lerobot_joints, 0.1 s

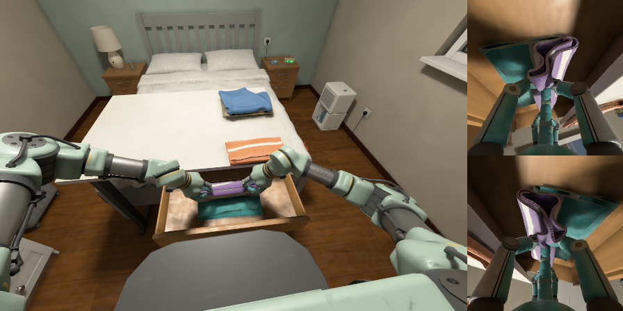R joints 41 40 -60 106 -146 81 58, 485 -132 804, 22 38 -90, -89 46 -2, 5, tips 0 -10 145, 6 10 144, -9 6 146. L joints 85 27 -124 104 -135 40 113, 486 52 803, 22 -37 -90, 89 46 3, 5, tips 0 10 146, 9 -8 147, -9 -3 147. Torso joints 401. Base. Head -8 48. Camera 104 -12 1434, 66 -9 -75, -14 -99 0
{"right_j1.pos": 41.4, "right_j2.pos": 40.3, "right_j3.pos": -59.6, "right_j4.pos": 106.3, "right_j5.pos": -146.1, "right_j6.pos": 81.3, "right_j7.pos": 58.2, "right_grip.pos": 4, "right_thumb_x.pos": 0.0, "right_thumb_y.pos": -9.9, "right_thumb_z.pos": 145.5, "right_index_x.pos": 5.5, "right_index_y.pos": 9.6, "right_index_z.pos": 144.5, "right_middle_x.pos": -9.4, "right_middle_y.pos": 6.0, "right_middle_z.pos": 145.9, "left_j1.pos": 84.6, "left_j2.pos": 27.4, "left_j3.pos": -123.8, "left_j4.pos": 104.4, "left_j5.pos": -134.8, "left_j6.pos": 39.7, "left_j7.pos": 113.3, "left_grip.pos": 3, "left_thumb_x.pos": 0.0, "left_thumb_y.pos": 9.6, "left_thumb_z.pos": 146.2, "left_index_x.pos": 9.0, "left_index_y.pos": -8.2, "left_index_z.pos": 147.2, "left_middle_x.pos": -9.0, "left_middle_y.pos": -3.3, "left_middle_z.pos": 146.9, "t1.pos": 401.0, "forward.pos": 0.0, "left.pos": 0.0, "turn_left.pos": 0.0, "pan.pos": -8.1, "tilt.pos": 47.9}

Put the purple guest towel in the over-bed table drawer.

{"right_j1.pos": 37.7, "right_j2.pos": 41.3, "right_j3.pos": -60.1, "right_j4.pos": 108.2, "right_j5.pos": -148.3, "right_j6.pos": 79.5, "right_j7.pos": 59.9, "right_grip.pos": 19, "right_thumb_x.pos": 0.0, "right_thumb_y.pos": 16.0, "right_thumb_z.pos": 128.1, "right_index_x.pos": -20.6, "right_index_y.pos": -12.1, "right_index_z.pos": 119.0, "right_middle_x.pos": 21.7, "right_middle_y.pos": -13.0, "right_middle_z.pos": 117.9, "left_j1.pos": 81.0, "left_j2.pos": 28.3, "left_j3.pos": -123.7, "left_j4.pos": 106.5, "left_j5.pos": -142.4, "left_j6.pos": 41.7, "left_j7.pos": 118.0, "left_grip.pos": 25, "left_thumb_x.pos": 0.0, "left_thumb_y.pos": -17.8, "left_thumb_z.pos": 127.4, "left_index_x.pos": -24.8, "left_index_y.pos": 14.1, "left_index_z.pos": 116.3, "left_middle_x.pos": 25.9, "left_middle_y.pos": 14.8, "left_middle_z.pos": 115.0, "t1.pos": 401.0, "forward.pos": 0.1, "left.pos": 0.1, "turn_left.pos": 0.0, "pan.pos": -8.1, "tilt.pos": 47.9}
